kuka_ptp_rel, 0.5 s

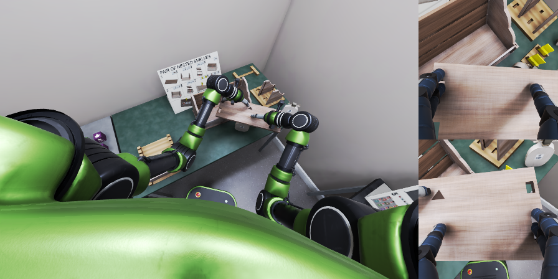R joints 8 3 123 46 -95 92, 556 -195 234, 52 2 -85, -6 -100 -6, 126, tips 0 -72 145, 12 71 147, -12 71 147. L joints -17 22 99 38 -86 100, 638 -19 232, 44 -12 -89, -12 -99 7, 126, tips 0 72 146, 12 -71 146, -12 -71 147. Torso joints 678. Base. Camera 93 12 861, 41 9 -91, 21 -98 0

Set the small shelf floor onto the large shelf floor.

R: PTP_REL {A1 -0.01, A2 -0.09, A3 0.17, A4 0.00, A5 -0.03, A6 0.03}
L: PTP_REL {A1 -0.01, A2 -0.09, A3 0.20, A4 -0.01, A5 -0.05, A6 0.05}
L: GRIP(125.5)
SET_base({forward -5.9, left 4.2, turn_left -0.26})
